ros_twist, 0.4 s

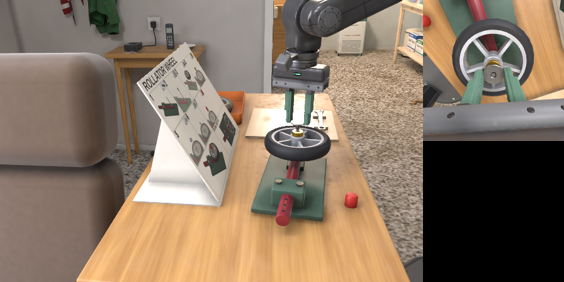R 649 -1 140, 0 -1 -100, 78 -63 0, 30. Camera 952 790 457, -12 -91 -41, -99 15 -4

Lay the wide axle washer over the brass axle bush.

twist: {linear: {x: 0.001, y: 0.003, z: -0.033}, angular: {x: 0.00, y: 0.00, z: 0.00}}
gripper: {position: 0.000}
